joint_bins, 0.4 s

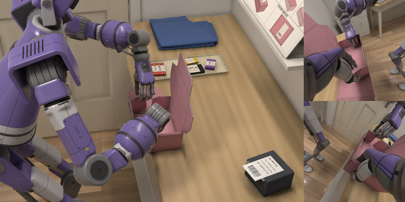R joints 44 36 -35 110 62 -82 -50, 380 -114 771, 0 -14 -99, -2 99 -14, 4, tips 15 36 124, 21 56 124, 4 55 123, -12 55 122. L joints 52 47 -39 114 78 -74 -30, 387 123 833, -15 0 -99, -25 97 4, 23, tips 15 -27 124, 21 -66 125, 4 -66 125, -13 -67 121. Torso joints 425. Base. Camera 143 -1427 2023, 15 78 -61, 98 -18 0

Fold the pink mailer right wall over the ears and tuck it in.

128 128 128 128 128 128 128 0 128 128 128 128 128 128 128 128 128 128 128 128 154 110 123 100 135 116 84 64 128 128 128 128 128 128 128 128 128 128 128 128 128 128 128 128
